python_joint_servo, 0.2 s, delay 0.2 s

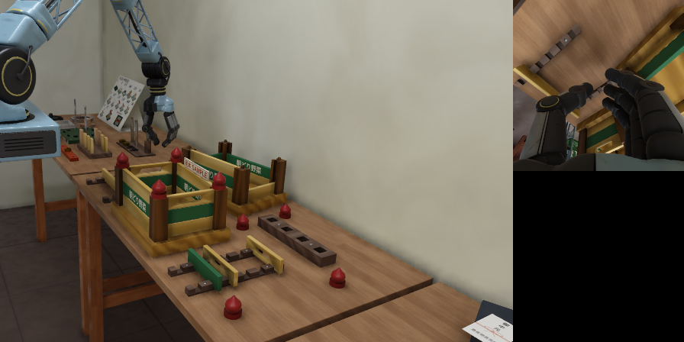R joints -37 46 -4 97 -3 36 77, 662 379 187, 7 -6 -100, 76 -64 9, 18, tips 0 -21 176, 30 19 179, 0 19 178, -30 19 179. Torso joints 667. Base. Camera -96 -1284 648, 57 77 -30, 82 -57 7
arm.servo_j([-0.646, 0.804, -0.071, 1.686, -0.060, 0.627, 1.349])
arm.gripper.move(0.018)
arm.move_thumb(0.000, -0.021, 0.176)
arm.move_index(0.030, 0.019, 0.179)
arm.move_middle(0.000, 0.019, 0.178)
arm.move_ring(-0.030, 0.019, 0.179)
torso.move(0.667)
base.move(0.000, 0.000, 0.000)

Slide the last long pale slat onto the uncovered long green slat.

arm.servo_j([-0.708, 0.789, -0.014, 1.829, -0.148, 0.487, 1.211])
arm.gripper.move(0.017)
arm.move_thumb(0.000, -0.022, 0.176)
arm.move_index(0.030, 0.020, 0.179)
arm.move_ring(-0.030, 0.019, 0.178)
